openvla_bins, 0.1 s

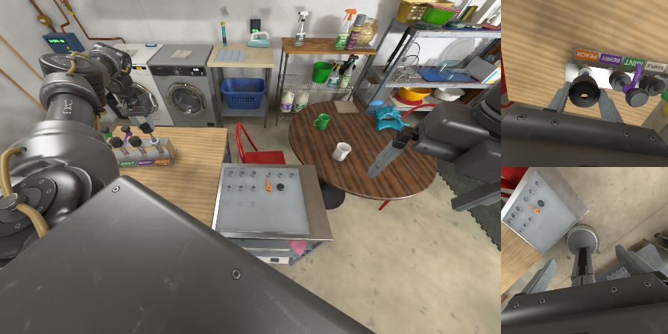R 266 29 268, 0 60 80, 87 40 -30, 110. L -490 -190 784, 0 60 80, -100 0 0, 50. Base. Head 30 53. Camera 1590, 0 -60 -80

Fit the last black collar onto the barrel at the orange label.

128 128 128 128 128 128 255 128 130 131 128 110 103 102 128 128 128 128 128
